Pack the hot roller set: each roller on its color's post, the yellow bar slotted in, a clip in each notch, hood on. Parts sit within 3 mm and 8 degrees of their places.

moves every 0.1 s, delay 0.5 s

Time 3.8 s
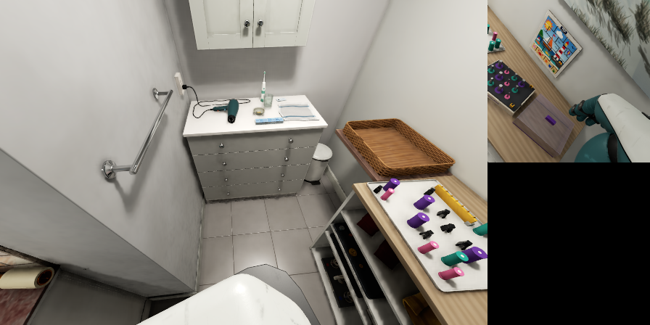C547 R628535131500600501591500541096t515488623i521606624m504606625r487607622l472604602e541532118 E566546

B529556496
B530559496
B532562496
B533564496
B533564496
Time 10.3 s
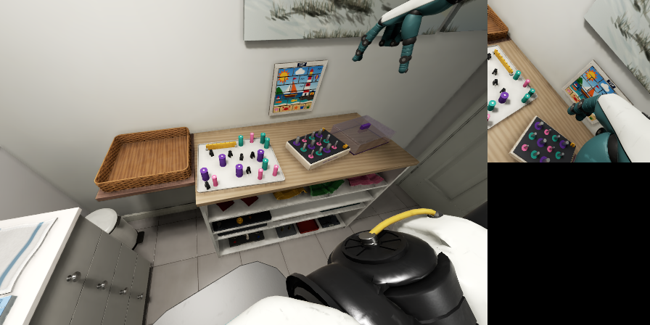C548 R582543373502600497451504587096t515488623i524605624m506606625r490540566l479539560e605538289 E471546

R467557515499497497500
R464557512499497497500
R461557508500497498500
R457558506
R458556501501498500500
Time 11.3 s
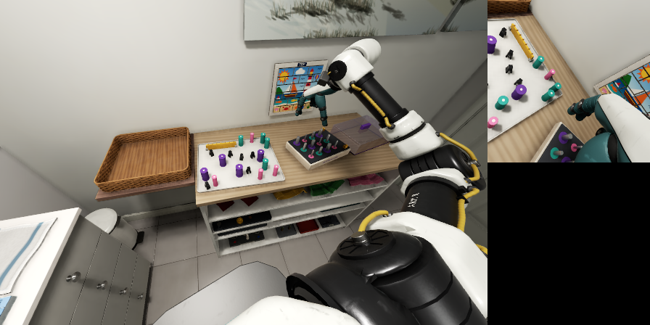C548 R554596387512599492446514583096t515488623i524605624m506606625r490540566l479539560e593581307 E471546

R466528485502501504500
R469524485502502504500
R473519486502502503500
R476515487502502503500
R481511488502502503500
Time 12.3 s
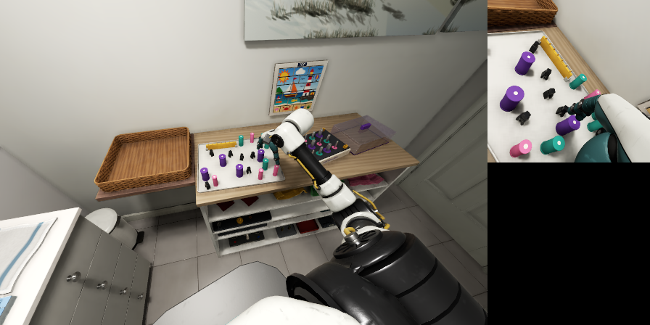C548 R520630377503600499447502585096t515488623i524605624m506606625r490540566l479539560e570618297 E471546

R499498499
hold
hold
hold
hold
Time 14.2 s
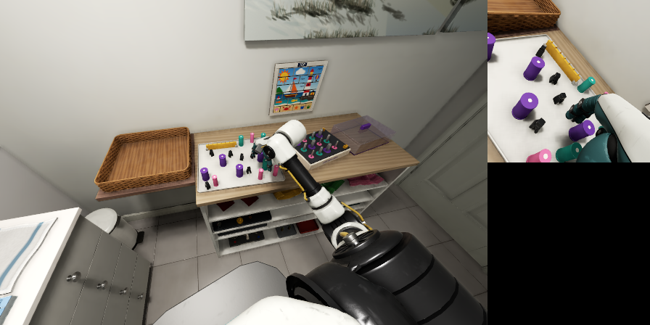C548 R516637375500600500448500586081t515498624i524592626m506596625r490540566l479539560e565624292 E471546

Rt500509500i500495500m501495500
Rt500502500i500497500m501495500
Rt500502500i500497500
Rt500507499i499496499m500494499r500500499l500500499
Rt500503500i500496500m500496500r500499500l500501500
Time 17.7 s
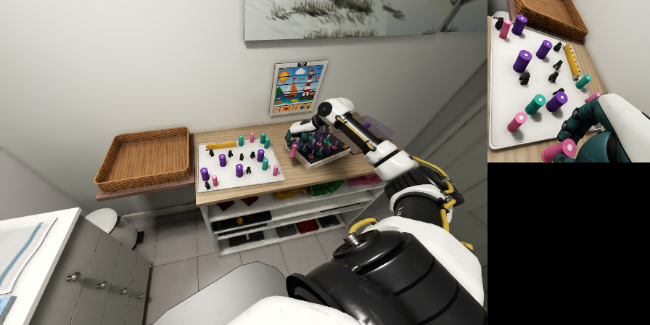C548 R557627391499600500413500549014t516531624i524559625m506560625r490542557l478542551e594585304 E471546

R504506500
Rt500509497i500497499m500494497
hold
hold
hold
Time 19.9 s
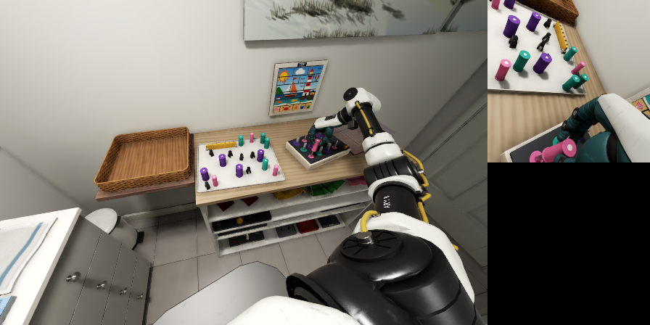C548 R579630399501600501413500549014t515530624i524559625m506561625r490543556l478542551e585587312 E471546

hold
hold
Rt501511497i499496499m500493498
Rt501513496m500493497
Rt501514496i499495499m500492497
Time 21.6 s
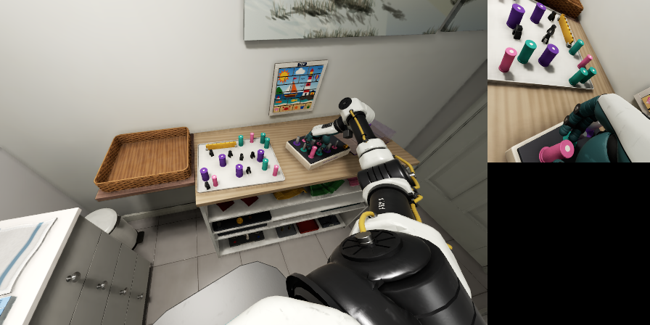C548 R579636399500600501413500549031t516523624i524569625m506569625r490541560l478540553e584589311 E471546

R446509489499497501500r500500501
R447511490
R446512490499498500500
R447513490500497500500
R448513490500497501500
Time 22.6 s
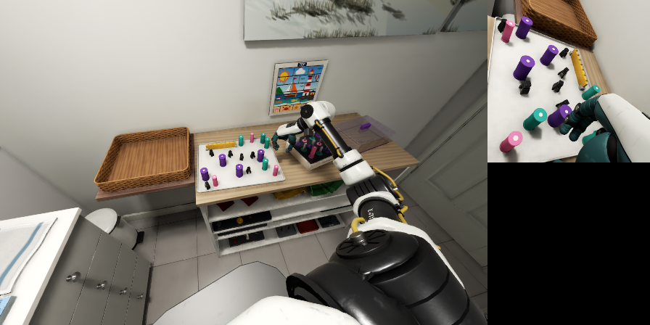C548 R535634391500600500409500542031t516523624i524570625m506570625r490540566l478539559e576604308 E471546

hold
hold
R499498499
R499499499t499496500i500504500m500505500
R499503499
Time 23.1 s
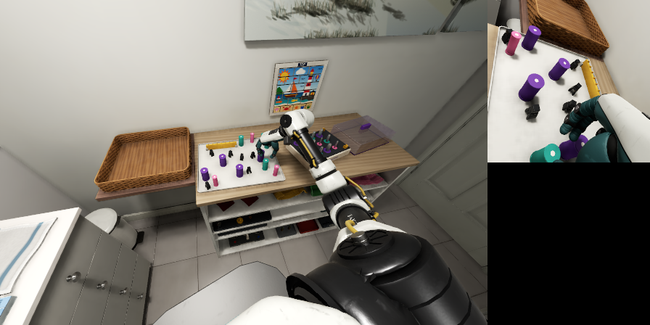C548 R522640389500600499408500540031t516523624i524570625m506570625r490540566l478539559e566612308 E471546

R500509500m500504500
R500518500
R499523499
R499521499
R500514499
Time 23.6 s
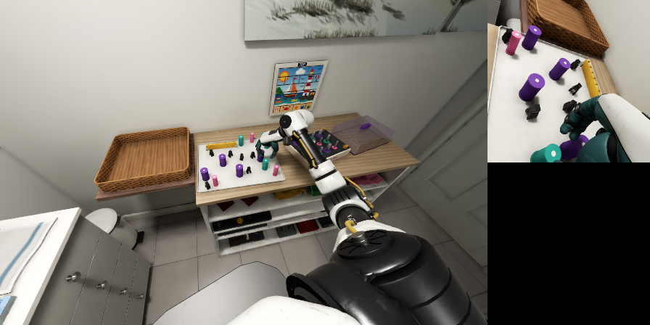C548 R522640389500600499408500540037t515521624i524573625m506573625r490540566l478539559e566612308 E471546

R500506499
hold
hold
hold
hold
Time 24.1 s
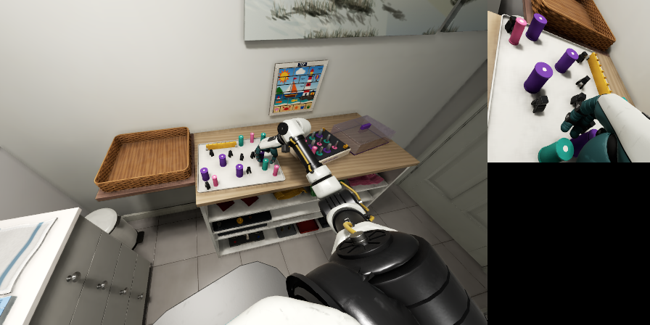C548 R522650390500600499408500540039t515520624i524574625m506574625r490540566l478539559e564615306 E471546

hold
R500498500
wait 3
Rt500506500i500496500m500495500
hold
Ri500496500m500495500
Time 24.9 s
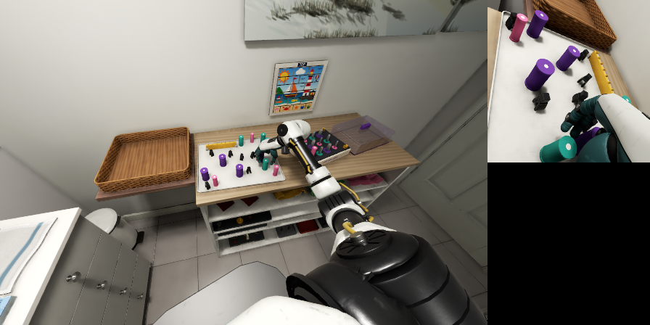C548 R523651390500600499408500540039t515520624i524574625m506574625r490540566l478539559e563615306 E471546

Rt500504500i500496500m500495500
Rt500504500i500496500m500495500
Rt500504500i500496500m500495500
Rt500504500i500496500m500495500
Rt500499500i500496500m500495500
Rt500503499i499500500m500498499
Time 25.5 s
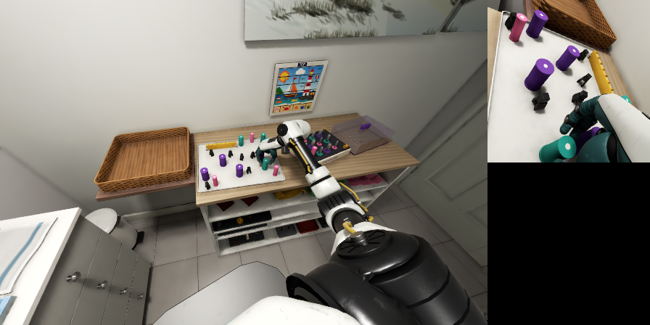C548 R523651390500600499408500540027t515526624i524568625m506568625r490540566l478539559e563615306 E471546

Rt501509497i499498499m500497498r500500498l501501499
Rt502516496i499497499m500496498r500500497l501501497
Rt501511497m500496498
R500497498t500509498r500500497
R500491498i499495499m500495498r500500497l500500498
R502482499l500500498
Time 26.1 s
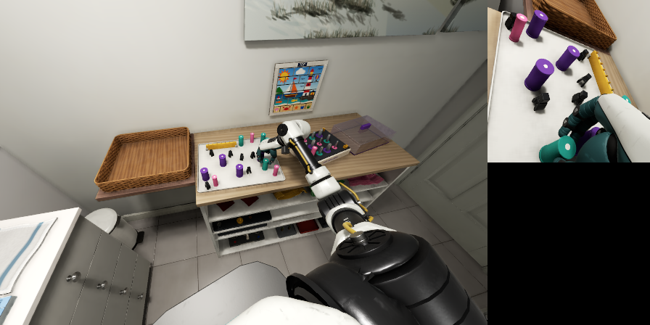C548 R523651390500600499408500540022t515528624i524565625m506564625r490540566l478539559e563615306 E471546

R510469502501502500500r500500497l500500498
R522461505501505500500t500509498r500500497l500501498
R536462507500508500500t500510498m500494498l500501498
R546468509500509501500r500501497l500501498
R551474510500510500500i499495498l500501498
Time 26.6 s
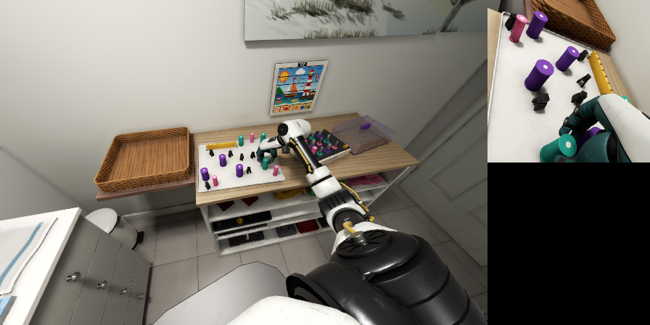C548 R523648390500600499408500540020t515530624i524566625m506564625r490540561l479540555e565614307 E471546

R553478511500511500500t501511497
R552480510500511500500r499501499l500501499
R553481511500511500500
R553480511500511500500t501512497i500494499r499502499
R554481511500511500500
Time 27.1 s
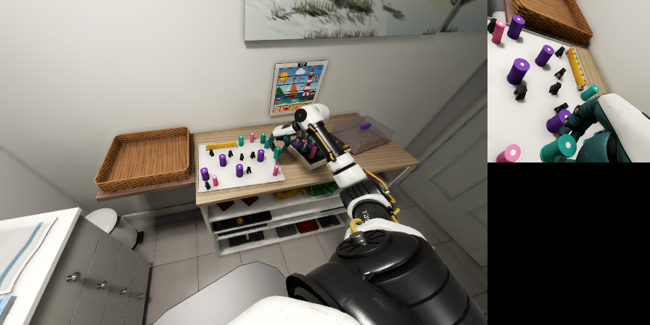C548 R543631395500600500415500553020t515529624i523565625m506564625r491541557l478541552e580601308 E471546

R554482511500511499500
R554486511500511499500t501512496m500493497
R551497511500508499500t501513496
R545508509500505500500
R527517505500502500500
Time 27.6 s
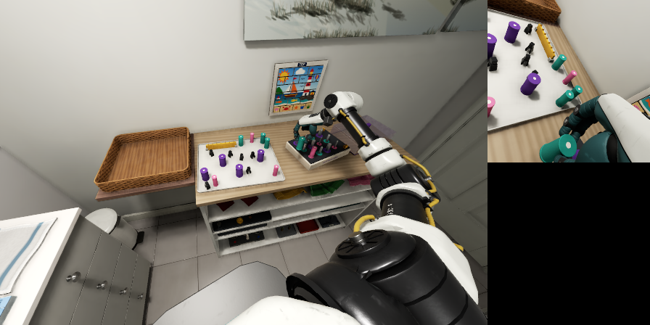C548 R570623401499600500427500568020t515530624i524565625m506564625r490543556l478542551e590587307 E471546

R512517501
R501511498
hold
hold
hold
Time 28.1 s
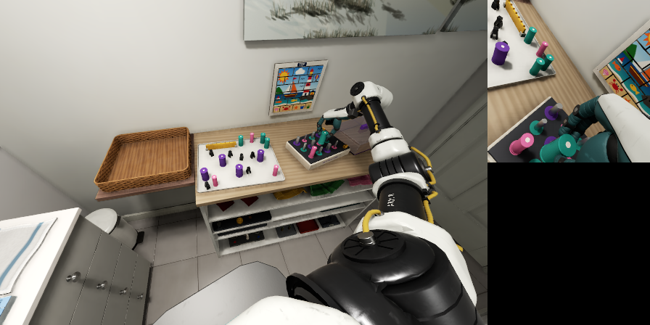C548 R590624405499600500434500575019t515530624i524565625m506564625r490543556l478542551e585583313 E471546

hold
hold
hold
R498498497
R498498496
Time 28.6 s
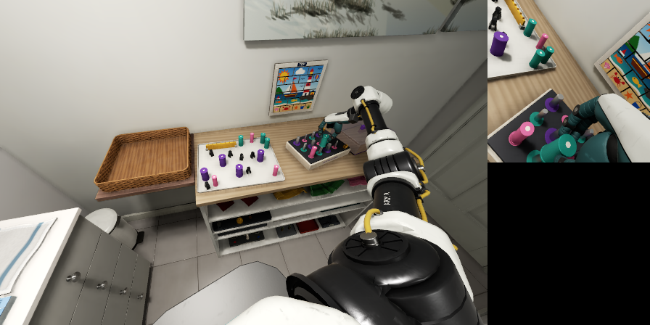C548 R591627406500600500434500575019t515530624i524565625m506564625r490543556l478542551e584584313 E471546

hold
R499498497
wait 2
R500500498500500501500
R501502498500500502500
R501505498
R499508497
R499512497
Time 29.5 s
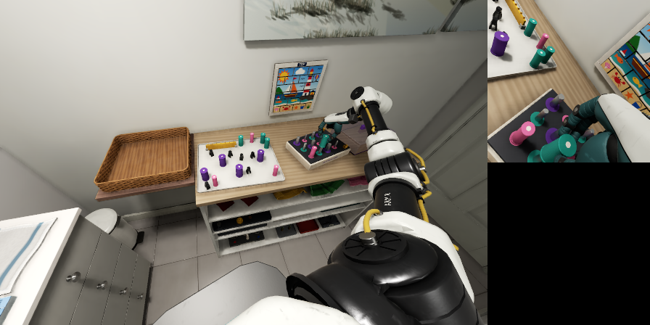C548 R591628405500600500434500575019t515530624i524565625m506564625r490543556l478542551e585584313 E471546

R499516497
R499517497
R498516498
R498512498
R498508497
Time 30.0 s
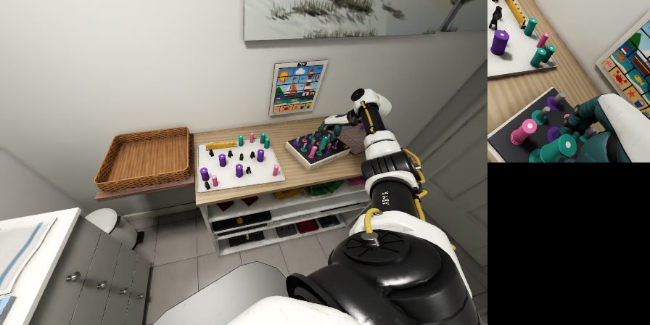C548 R591632405498600499434499575019t515530624i524565625m506564625r490543556l478542551e583585314 E471546

R498504496
hold
hold
R499498497t501509498i499495499m499495499
Rt500503499i500498499m500498499
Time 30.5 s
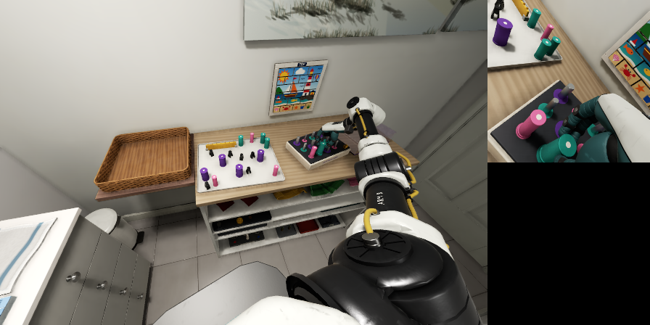C548 R591639406498600499434499575019t515530624i524565625m506564625r490543556l478542551e580587315 E471546

Rt500499500i500501500m500501500
R498496498t500497500i500503500m501503500
R498490498t500495500i500506500m500505500
R497482497t500493500i499508500m500508500r500498504l501498503
R489473494i499505500r500499504l500499503
R477469492i499502500m500503500r500498507l500499504
R463473489l500499502
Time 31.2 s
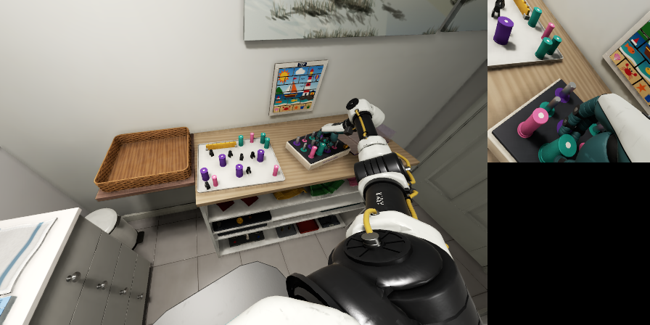C548 R592640406498600499434499575022t515528624i525566625m506565625r490543556l478542551e580587316 E471546

R451483486i500499500r500500504l501498504
R441494484500499501500r500500502
R438500484r500500502l501499503
R439502485500499500500r500500502
R439503486500499500500l500500502
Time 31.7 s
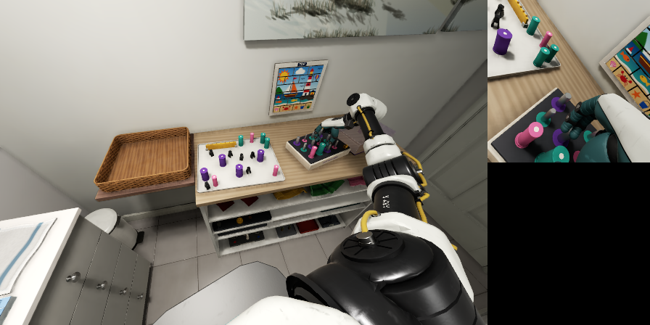C548 R586630404498600499434499575036t515521624i524573625m506573625r490541561l478541555e588586309 E471546

R439503486500498500500r500500501
R439503486
R439503485
R440503485500499500500
R439503485
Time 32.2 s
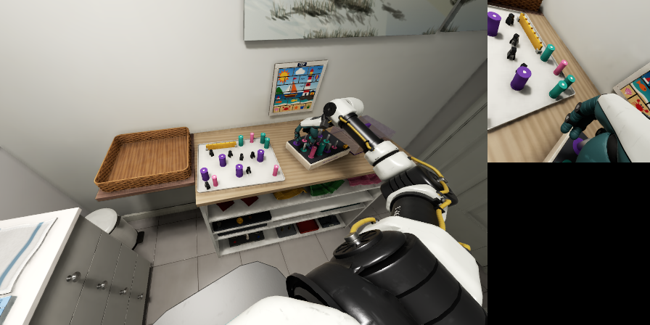C548 R558629398499600499433499574036t515521624i524572625m506572625r490541565l479539559e591591303 E471546

R440503486500498500500
R440504486
R440503486500498499500
R439503485
R439503485
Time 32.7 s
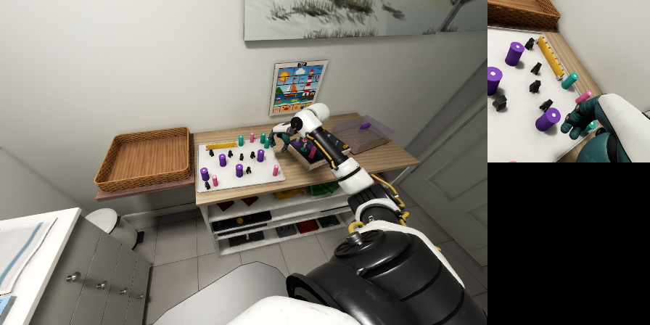C548 R528631391498600500431499573036t515521624i524572625m506572625r490541566l478539560e573610305 E471546

R440504485500499500500
R440503485
R441503485501498499500
R440503485
R442504485
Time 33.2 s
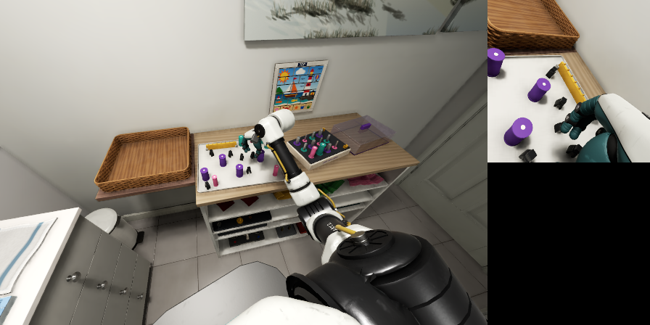C548 R499633384499600499430500571036t515521624i524572625m506572625r490541566l478539560e539625303 E471546

R443506485500499500500
R453507488
R468507492
R483506495
R493502497
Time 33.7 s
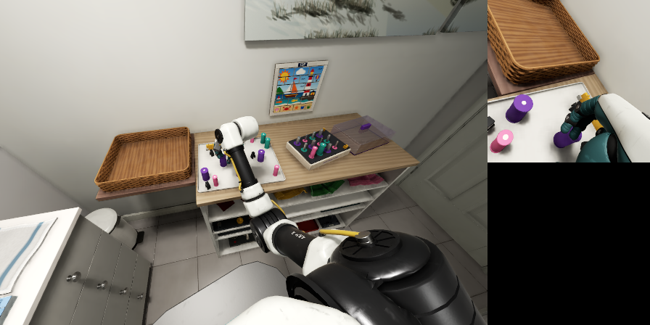C548 R470636378500600500428500570036t515521624i524572625m506572625r490541566l478539560e507625295 E471546

hold
hold
hold
hold
R500499499
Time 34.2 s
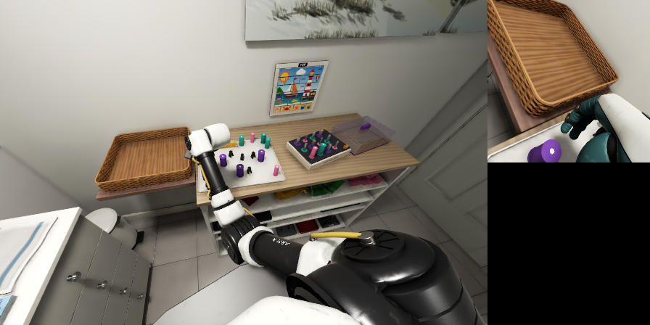C548 R454640374500600500428500569036t515521624i524572625m506572625r490541566l478539560e496622290 E471546

R501499500
hold
R500498499
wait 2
R499503499t500495500i500505500m500505500
R499510499
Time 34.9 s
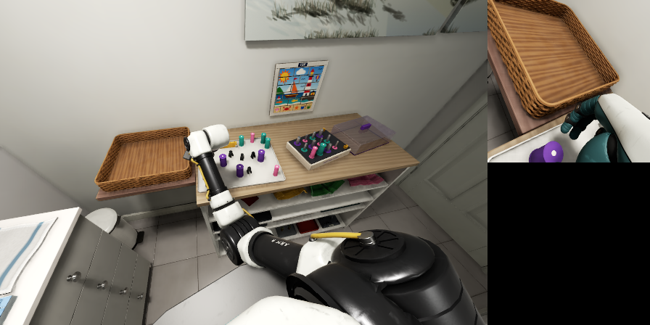C548 R454640374500600500428500569036t515521624i524572625m506572625r490541566l478539560e496622291 E471546

R499519499
R499524499m500502500
R499521499
R500514498
R500506498
hold
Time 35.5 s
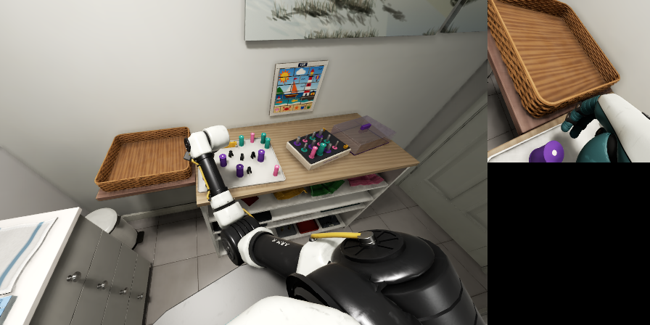C548 R453643374500600500428500569044t515517624i524576625m506576625r490541566l478539560e497623290 E471546

hold
hold
Rt500505500i500495500m500495500
hold
Rt500505500m500495500
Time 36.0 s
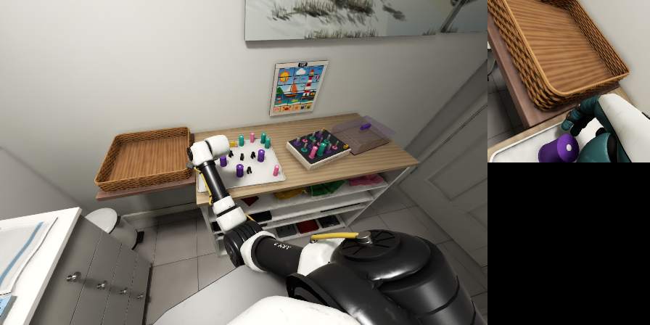C548 R453651374500600500428500569046t515516624i524577625m506578625r490541566l478539560e498625288 E471546

Rt500504500i500496500m500495500
Rt500504500i500496500m500495500
Ri500496500m500495500
Rt500504500i500496500m500495500
Rt500499500i500496500m500500499
Ri500496500
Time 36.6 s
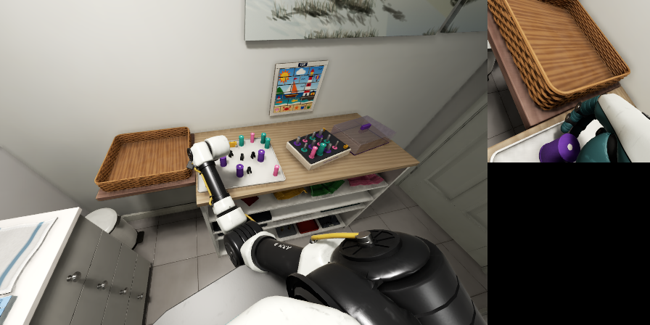C548 R453651374500600500428500569036t515521624i524572625m506572625r490541566l478539560e498625288 E471546

Rt500502500i500501500m500498500
Rt501509498i500499499m500495499r500500499l501500499
Rt501514498i499497499m500493499r500500497l501500497
R500494499t501508499i500497500m500496499
R500487499t500508499i499496500m500495499r500500497
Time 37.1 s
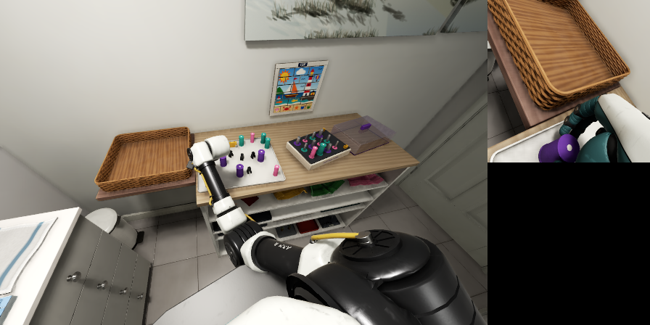C548 R453651374500600500428500569030t515522625i524567625m506568625r490541566l478539560e498625288 E471546

R505475501t500509498i499495499m499494498r500500497l501501497
R515464503500501500500t500510498
R530461507500503500500m500494498r500500497
R543467510500505500500t500511498r500500497l500500498
R552478511500506500500t500512497m500493497l500500498
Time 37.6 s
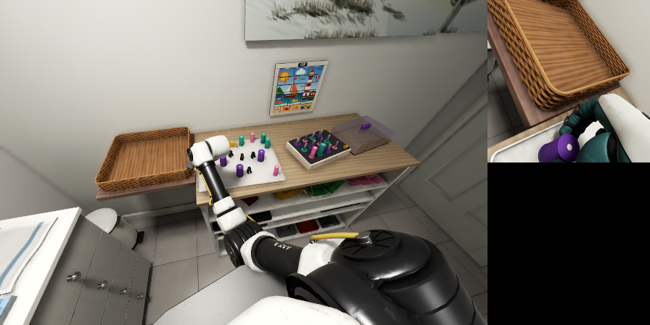C548 R453650374500600500428500569028t515524625i524567626m507568626r490540564l479539557e498625288 E471546

R555485512500506500500r500501497l500500498
R556490512500507500500i500495498l500501498
R556491513500507499500m500493498r500501498
R555492512500507499500t500513497r500501498
R555491513500507500500i499495499l500501499
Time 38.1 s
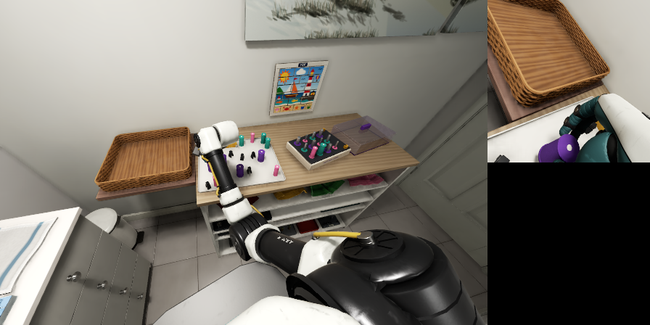C548 R466635377499600500431500572028t515524625i523566625m506567626r490540560l479540554e508625296 E471546

R557491513500508500500r499501499
R557491513500508500500t501513497r499501499
R556492512500507500500m500492497
R556491512500507500500t501514497r500501500
R556491512500507500500
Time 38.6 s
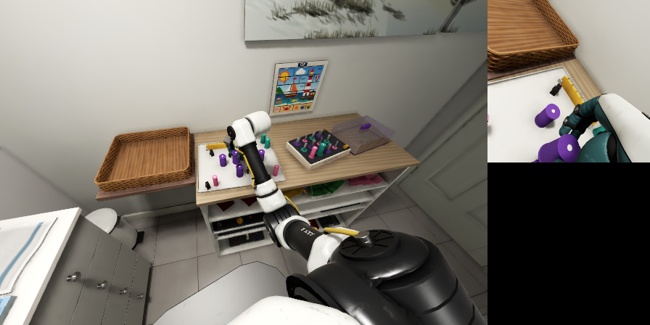C548 R494631384500600500440500580027t515524624i524566625m506567625r490542556l478541551e534625303 E471546

R556491513500508500500
R555492513500508500500
R555492513500508500500
R556491512500507500500
R556491512501507500500
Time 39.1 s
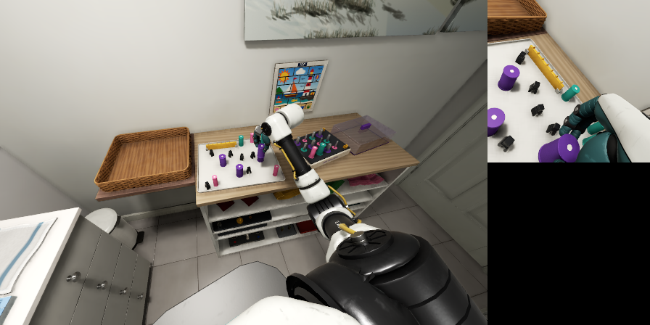C548 R521628391500600500451500587027t515525624i524566625m506567625r490543556l478542551e566614305 E471546

R556491513501507500500
R556492513500508499500
R556491513500508499500
R556492513500507500500
R556492513500507500500
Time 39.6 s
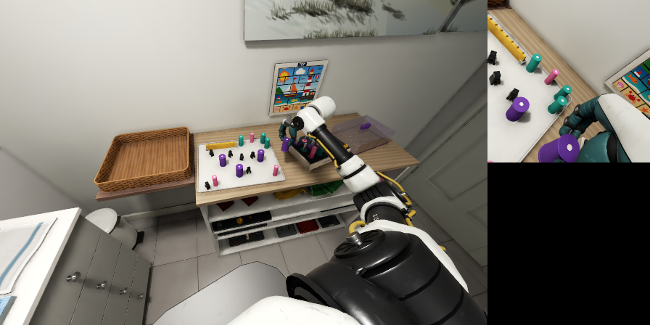C548 R549624398499600499462500592027t515525624i524566625m506567625r490543556l478542551e589595303 E471546

R556494513500507500500
R554499512501505499500
R551508511501503499500
R539515508500502499500
R521518504
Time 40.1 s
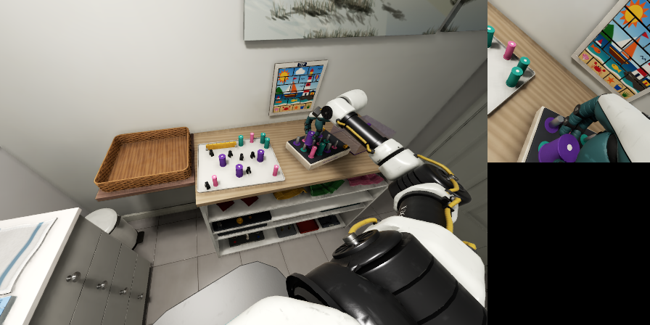C548 R577621405499600500474500597027t515525624i524566625m506567625r490543556l478542551e595582303 E471546

R506514500
R500507498
hold
hold
hold
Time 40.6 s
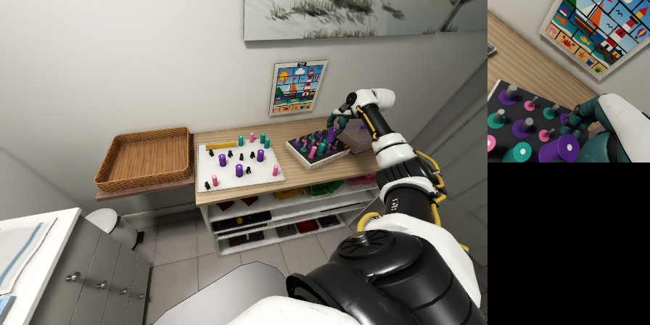C548 R601624411499600500481500598027t515525624i524566625m506567625r490543556l478542551e587585310 E471546

hold
hold
R498497497
hold
hold
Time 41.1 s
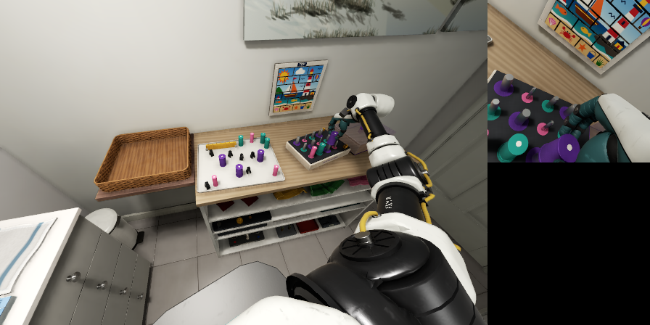C548 R602628411500600500481500598027t515525624i524566625m506567625r490543556l478542551e586586311 E471546

hold
R499500498
R499502499
R498505499
R498507498
R498512497
R499516497
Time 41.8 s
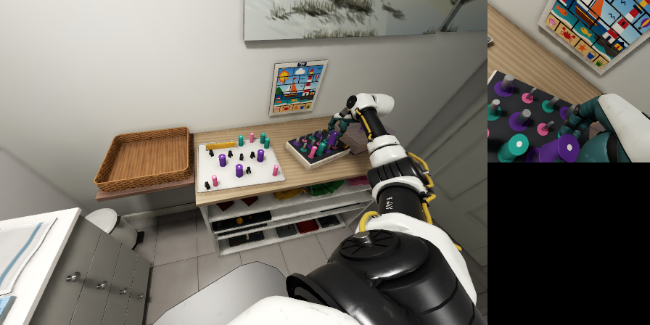C548 R602628411500600500481500598027t515525624i524566625m506567625r490543556l478542551e586586310 E471546

R499518498
R499516498
R499512498t500514497m500491497
R499508497
R499503497
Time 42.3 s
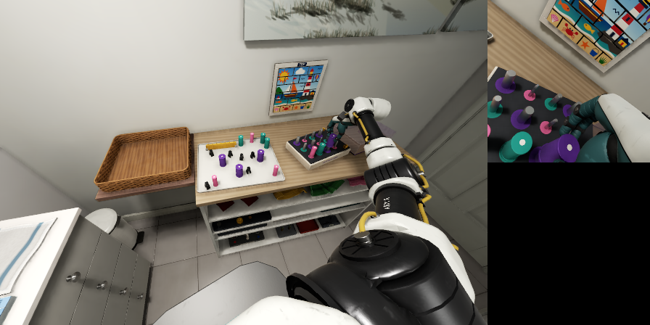C548 R602633411500600500481500598027t515525624i524566625m506567625r490543556l478542551e585588311 E471546

R499500497
hold
hold
Rt500510497i499496499m500494497
R498498498t500504499i500499499m500498499
